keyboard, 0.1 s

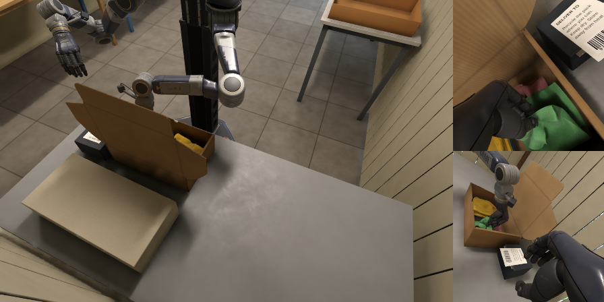R -541 629 830, 15 95 -27, 46 -31 -83, 40, tips 15 20 124, 21 74 126, 4 74 125, -13 75 122, -28 77 109. L -293 802 654, 13 95 29, 38 -31 87, 0, tips 17 -40 125, 21 -54 126, 2 -46 125, -13 -47 122, -28 -49 109. Base. Camera 1642, 3 81 59, 100 -4 0

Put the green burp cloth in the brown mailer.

L> a3 f3 s2 k1 j1
